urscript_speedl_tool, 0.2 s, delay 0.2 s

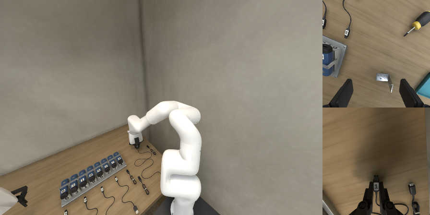R -199 695 632, 0 100 0, 92 0 39, 12. L -620 591 172, 0 100 0, -42 0 -91, 89. Camera 735, 0 47 88, 100 0 0

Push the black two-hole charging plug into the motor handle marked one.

speedl(in_tool([-0.028, -0.015, -0.127, 0.00, 0.00, 0.00]), a=5) # right
rq_move(255) # right
speedl(in_tool([0.000, 0.000, 0.000, 0.00, 0.00, 0.00]), a=5) # left
rq_move(0) # left
